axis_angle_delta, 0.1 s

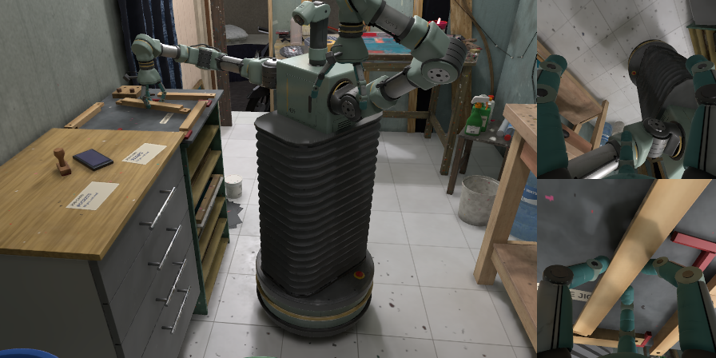R 400 -603 953, 0 0 -100, -88 -48 0, 39, tips 0 -31 147, 22 14 145, -22 14 145. L 274 357 1211, 0 0 -100, 68 -74 0, 142, tips 0 82 147, 71 -41 147, -71 -41 147. Base. Camera 1109 1082 1599, -53 -68 -51, -78 63 -2

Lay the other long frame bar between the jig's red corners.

right position: 1.7 1.0 1.6; rotation: -0.03 -0.01 -1.00 16.6; gripper: 2.4; thumb: 0.0 0.9 -0.3; index: -0.3 -0.5 -0.2; middle: 0.3 -0.5 -0.2
left position: 0.0 0.0 0.0
base: 0.0 0.0 0.0
